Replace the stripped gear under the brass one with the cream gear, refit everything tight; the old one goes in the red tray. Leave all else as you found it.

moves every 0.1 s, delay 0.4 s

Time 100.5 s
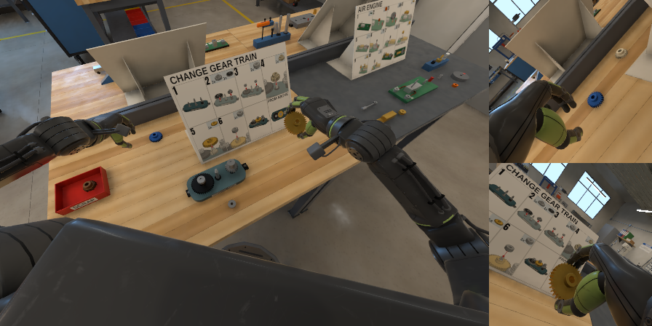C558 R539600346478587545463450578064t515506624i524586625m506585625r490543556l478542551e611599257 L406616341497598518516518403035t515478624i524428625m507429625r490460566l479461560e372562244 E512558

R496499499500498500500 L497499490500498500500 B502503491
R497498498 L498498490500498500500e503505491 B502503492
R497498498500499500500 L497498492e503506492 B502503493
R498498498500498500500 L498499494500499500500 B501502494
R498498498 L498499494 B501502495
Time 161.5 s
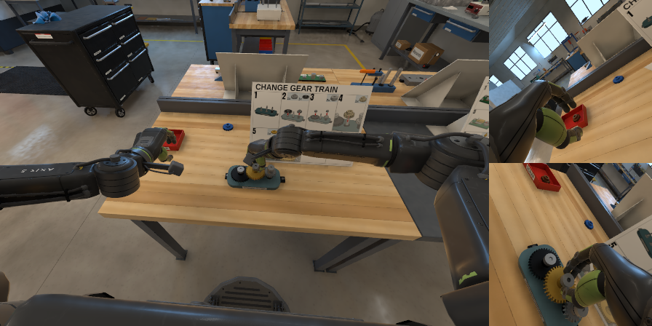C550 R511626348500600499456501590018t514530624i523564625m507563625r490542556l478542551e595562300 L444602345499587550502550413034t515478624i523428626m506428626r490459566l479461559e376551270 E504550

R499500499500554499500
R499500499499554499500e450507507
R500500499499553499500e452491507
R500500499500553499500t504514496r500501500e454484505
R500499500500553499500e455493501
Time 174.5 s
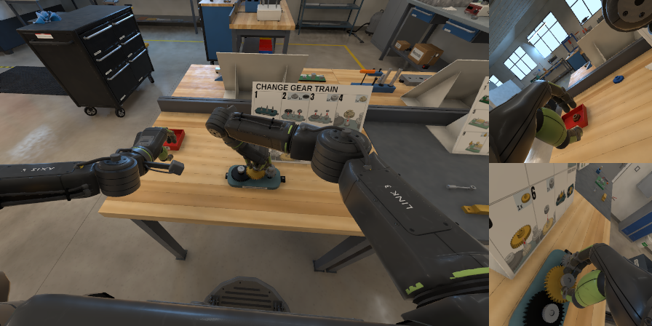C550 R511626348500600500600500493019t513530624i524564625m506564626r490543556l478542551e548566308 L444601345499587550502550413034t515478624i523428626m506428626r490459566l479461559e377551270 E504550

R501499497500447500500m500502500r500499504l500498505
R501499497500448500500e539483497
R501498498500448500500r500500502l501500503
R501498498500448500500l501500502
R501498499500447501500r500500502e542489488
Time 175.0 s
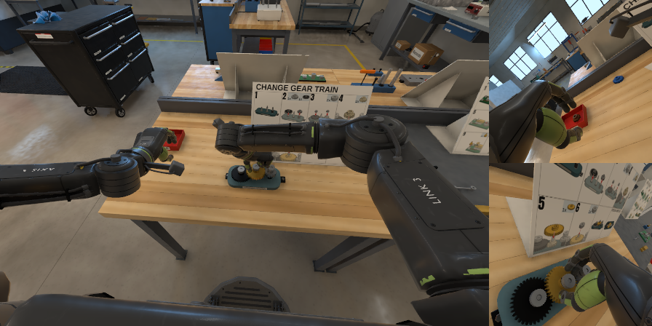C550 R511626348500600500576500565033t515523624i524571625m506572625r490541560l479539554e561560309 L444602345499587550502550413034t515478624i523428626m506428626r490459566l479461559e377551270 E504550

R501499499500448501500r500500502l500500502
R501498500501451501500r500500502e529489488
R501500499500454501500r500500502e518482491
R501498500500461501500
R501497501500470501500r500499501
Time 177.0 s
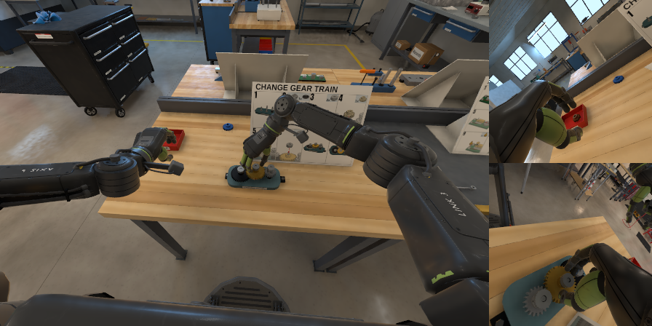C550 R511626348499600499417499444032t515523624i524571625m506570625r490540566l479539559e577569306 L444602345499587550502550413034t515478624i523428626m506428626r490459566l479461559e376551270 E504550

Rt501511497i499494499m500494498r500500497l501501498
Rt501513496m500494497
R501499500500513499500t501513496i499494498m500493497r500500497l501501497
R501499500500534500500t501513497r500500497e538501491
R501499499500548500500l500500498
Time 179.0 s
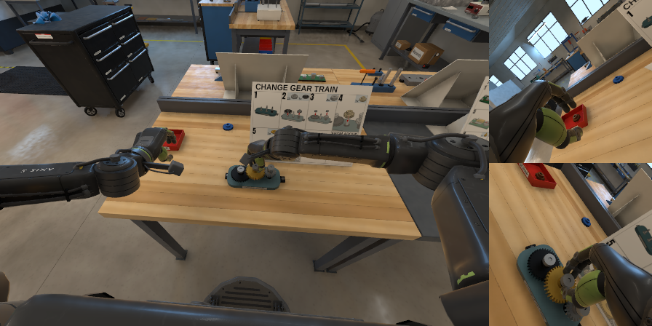C550 R511626348500600500462500592018t514530624i524563625m506563625r490542556l478542551e594562300 L444602345499587550502550413034t515478624i523428626m506428626r490459566l479461559e376551270 E504550

R500500499499554499500
R500501499499554499500e451500507
R500501498499554499500e451485507
R501500498499554499500t506514496e455488503
R501500498499553500500t506512497m500492497e458496499
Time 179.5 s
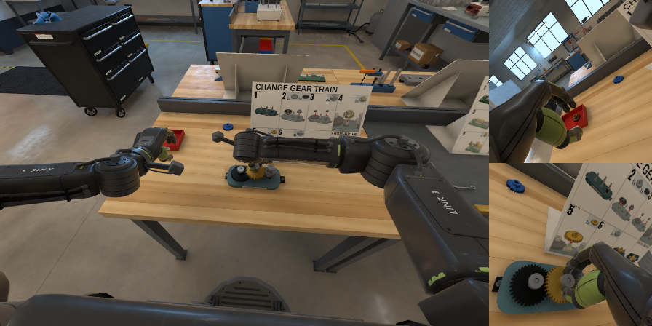C550 R511626348499600500546501589018t514530624i524563625m506563625r490543556l478542551e574569306 L444602345499587550502550413034t515478624i523428626m506428626r490459566l479461559e376551270 E504550

R501499498499541500500t503505499i499498500m500496499e467498498
R501499497499524500500t500499500i500501500m499500500
Rt499497500i500502500m500502500e491497500
R501500498t500496500i500504500m500504500
R501500499500483500500t501494500i500506500m501506500r500498502l500499501
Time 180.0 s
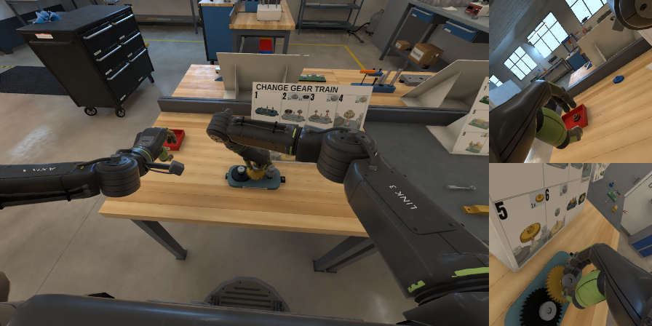C550 R511627349500600501600500503018t513530624i524562625m506565626r490543556l478542551e551566308 L444602345499587550502550413034t515478624i523428626m506428626r490459566l479461559e377551270 E504550

R501500498500461500500t502495500i500506500r500498506l501498505
R501499498500449500500t503497500r500500505l501497505e536486503
R503499499500446500500i499501500r500500503l501499505
R502499499500445500500r500500502l500500503e542482499
R501498498500445500500r500500502l500500503
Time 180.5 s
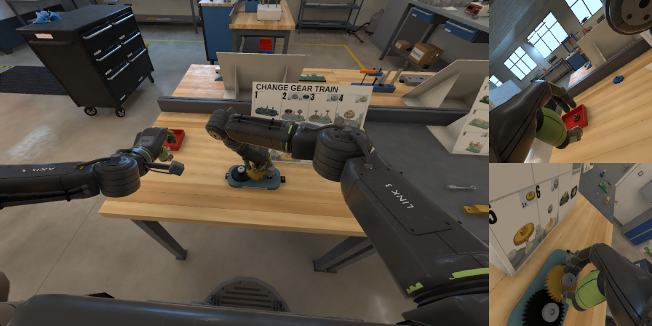C550 R511627348500600500600500508029t512524624i524568625m506568625r490541557l478542551e549565308 L444602345499587550502550413034t515478624i523428626m506428626r490459566l479461559e377551270 E504550

R500498498500445500500r500500502e542485494
R501499498500446500500r500500502
R501498499500446501500r500500502l501500501e544489488
R501497499500446501500
R501498499501450501500e529488488
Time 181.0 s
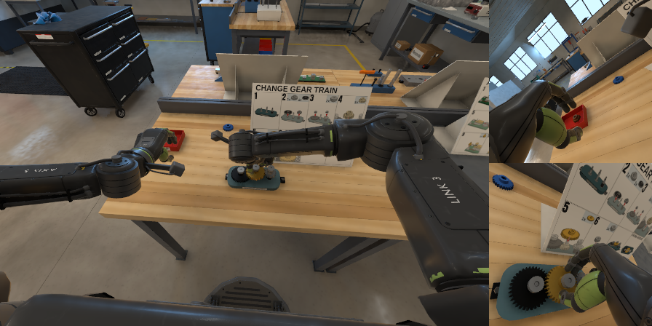C550 R511628348501600500546500589033t515523624i523571625m506571626r490541563l478540558e569557309 L444602345499587550502550413034t515478624i523428626m506428626r490459566l479461559e377552270 E504550

R501499500501457501500r500499501e516481492
R501498500500462501500
R501497501500476501500
R501496502501491502500
hold
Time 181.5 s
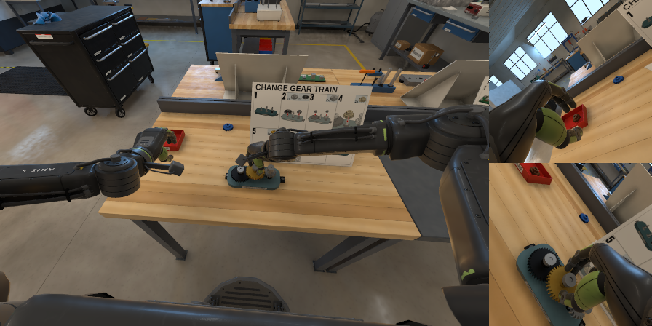C550 R511627347501600499460501592033t515523624i523570625m506571626r490541565l479539560e589551303 L444602345499587550502550413034t515478624i523428626m506428626r490459566l479461559e376551270 E504550

hold
hold
Rt500498501i500504501m500501500
Rt500489502i500514503m500508501r500499509l500498503
Rt500476502i499522502m499521502r499507535l501497519
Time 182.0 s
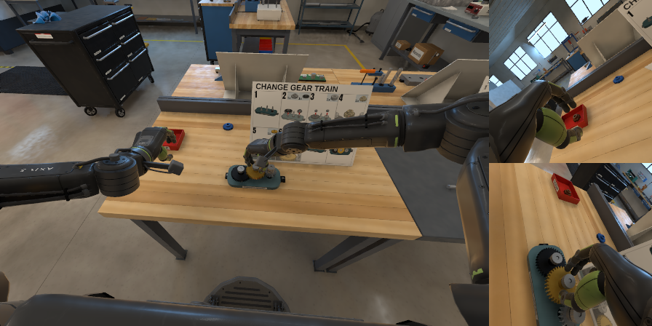C550 R511626348500600500429500571033t515523624i523570625m506571626r490540566l479539560e592544302 L444601345499587550502550413034t515478624i523428626m506428626r490459566l479461559e376551270 E504550

Rt500471498i498528498m498528500r497533553l498517543
Rt501477497i498521496m498526498r498557544l493553543
Rr499553520l490563522
Rr500535502l495544500
Rr500516498l500518494
Rt500503501i500496501m500496500r500500499l502495502
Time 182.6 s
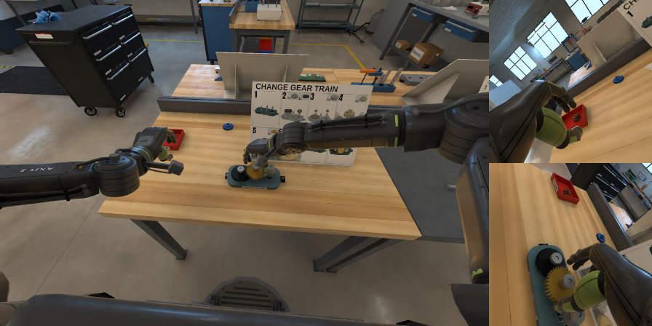C550 R511626348500600500429500571077t515501626i523594627m505591628r489547603l480537583e592545302 L444601345499587550502550413034t515478624i523428626m506428626r490459566l479461559e376551270 E504550

Rt500511501i500483501m500488500r500490499l501491504
R501499499500501499500m500488500r500489500l500489504
Rt499512500i500487500m500488500r500489500l500489502
R500499499500500500500t499511500i500487500m500488500r500488500l500488500
R501499499t500512500i500487500m500488500r500489500l500489500
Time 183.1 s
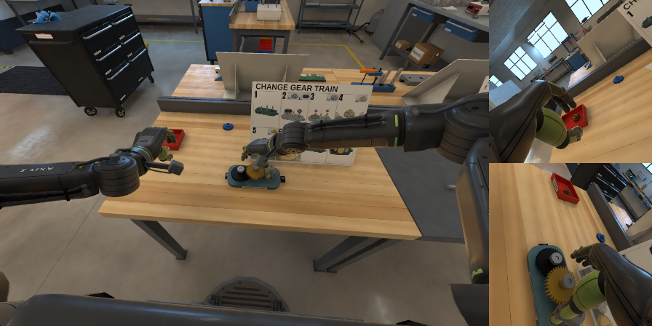C550 R511626348500600500429500571096t515489623i521605624m504605625r487603622l472599605e592545302 L444601345499587550502550413034t515478624i523428626m506428626r490459566l479461559e376551270 E504550

Rt500512500i500487500m500488500r500488500l500496500
Rt500511500i500495500m500488500r500488500l500495500
Rt500503500i500496500m500495500r500495500
Rt500503500i500496500m500495500r500494500l500496500
Rt500504500m500495500r500494500l500495500
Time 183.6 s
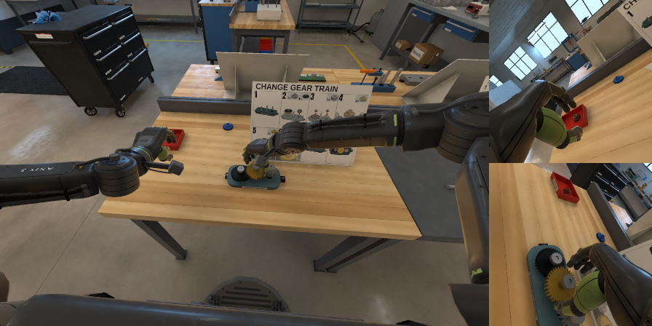C550 R511626348500600500430500571059t515507625i521579625m504585625r488584622l473579609e591544302 L444601345499587550502550413034t515478624i523428626m506428626r490459566l479461559e376551270 E504550

R500499499500501500500i500496500l500495500
Rt500505500i500496500m500495500r500494500l500495500
R500499500500501500500t500505500i500496500m500495500r500494500l500495500
R500499500500502500500t500505500i500496500m500495500r500494500l500495500
R500499500500503500500t500505500i500496500m500495500r500494500l500494500
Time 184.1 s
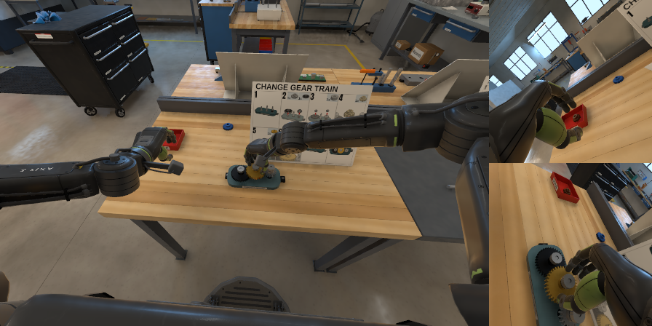C550 R511626348500600500430500571041t515516625i521571625m504574625r488572622l472573609e591544302 L444601345499587550502550413034t515478624i523428626m506428626r490459566l479461559e376551270 E504550

R499499500500504500500t500506500i500496500m500495500r500494500l500494500
R500498500501503500500t500503500i500495500m500495500r500494500l500494500
Rt500501500i500495500m500495500r500494500l500494500
R501499500500501501500i500495500m500495500r500494499l500494500
Ri499500500m500495500r500495499l501495500
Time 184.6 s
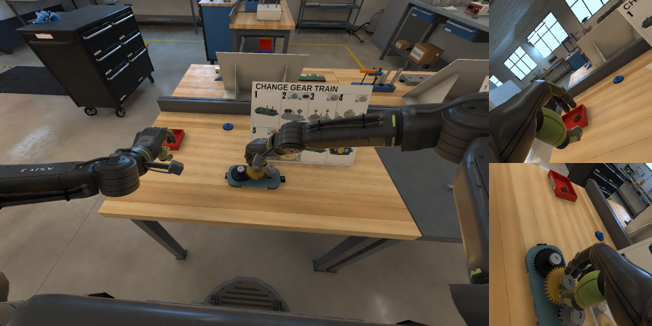C550 R511626348501600499432501574025t515524625i521564625m504565625r488562622l472564609e591545302 L444601345499587550502550413034t515478624i523428626m506428626r490459566l479461559e376551270 E504550

Rt502522494i499492497m500497498r500501500l501500500
R501500498500502500500t505543482i499481492m500492495r500502500e498498501
R501499498500505500500t506551474i499476488m500489493
R500499500500506500500t506547477
R500499501501507500500t507549473i497473487m501485493
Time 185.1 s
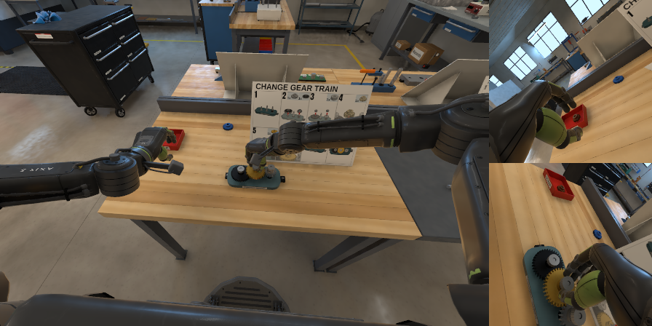C550 R510626349500600500435500576021t515523625i521560626m504558626r488552621l472554610e591545302 L444601345499587550502550413034t515478624i523428626m506428626r490459566l479461559e376551270 E504550

R500498501501507500500t509552468i498471485m502484492
R501498501500507500500
R501499502500507500500t511552468m501482491
R501499502500507500500
R501499502501507499500
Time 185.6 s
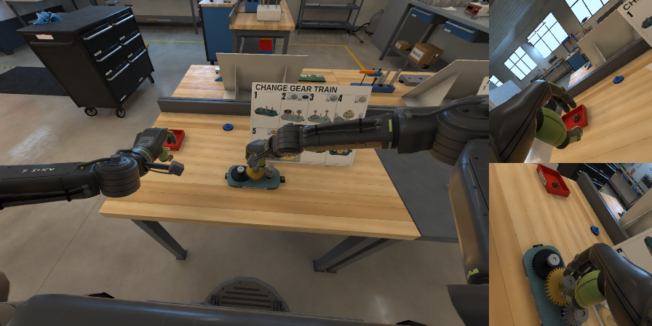C550 R510627349500600500441500581016t513528624i522559625m503560625r488554621l473556610e590547303 L444602346499587550502550413034t515478624i523428626m506428626r490459566l479461559e376552270 E504550

R501498502501507499500
R501498503500507500500
R501498503500507500500
R502498503501508500500
R502498503501508500500t516551469
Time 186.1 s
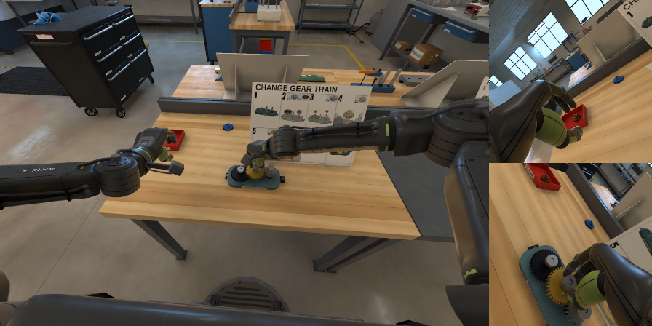C550 R510627349500600500452500587014t510529624i522559625m499559625r487554621l473556610e589548304 L444602346499587550502550413034t515478624i523428626m506428626r490459566l479461559e376552271 E504550

R502498503500508500500
R502499503500507500500e495498502
R502499502501507500500
R502498502501508499500t517551468i498472485m506482491
hold
